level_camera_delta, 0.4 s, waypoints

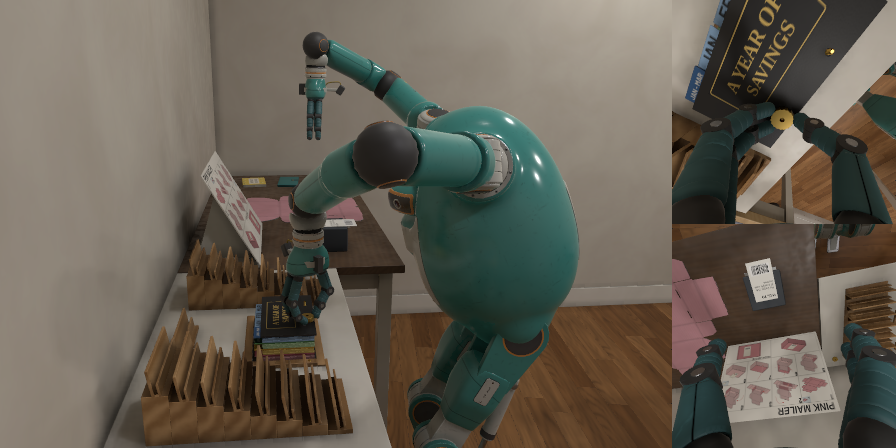R -57 209 1659, -1 100 0, -2 0 -100, 126, tips 0 -75 146, 12 74 147, -12 74 147. L -52 497 1057, -1 100 1, 80 0 60, 19, tips 0 18 145, 12 -18 146, -12 -18 147. Base. Camera 576, 0 28 96, 100 -1 0

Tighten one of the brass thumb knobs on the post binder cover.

R501500500500500499500 L502500498500529500484t500483493i500514495m500515494 B500500500
